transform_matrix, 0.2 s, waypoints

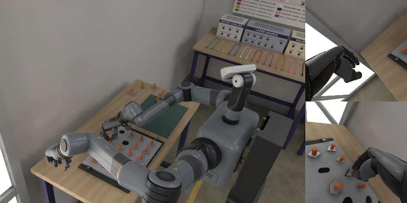R 565 127 63, 1 0 -100, 87 48 1, 3, tips 17 36 123, 24 55 125, 6 56 124, -14 43 57. L 522 456 187, 0 0 -100, -100 0 0, 23, tips 17 -27 124, 25 -66 125, 6 -66 124, -13 -40 66. Base. Camera -109 901 1043, 41 -71 -58, -82 -56 10
right matrix: -0.485 0.875 0.013 0.565 0.875 0.485 0.004 0.127 -0.003 0.014 -1.000 0.063; gripper: 0.003; thumb: 0.017 0.036 0.123; index: 0.024 0.055 0.125; middle: 0.006 0.056 0.124; ring: -0.014 0.043 0.057
left matrix: 0.001 -1.000 0.001 0.522 -1.000 -0.001 0.004 0.456 -0.004 -0.001 -1.000 0.187; gripper: 0.023; thumb: 0.017 -0.027 0.124; index: 0.025 -0.066 0.125; middle: 0.006 -0.066 0.124; ring: -0.013 -0.040 0.066
base: 0.000 0.000 0.000

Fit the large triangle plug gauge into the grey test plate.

right matrix: -0.522 0.852 0.024 0.564 0.853 0.522 0.011 0.127 -0.003 0.026 -1.000 0.059; gripper: 0.000; thumb: 0.018 0.046 0.120; index: 0.023 0.049 0.122; middle: 0.006 0.052 0.122; ring: -0.013 0.043 0.057
left matrix: 0.001 -1.000 0.001 0.522 -1.000 -0.001 0.005 0.456 -0.005 -0.001 -1.000 0.187; ring: -0.013 -0.041 0.066
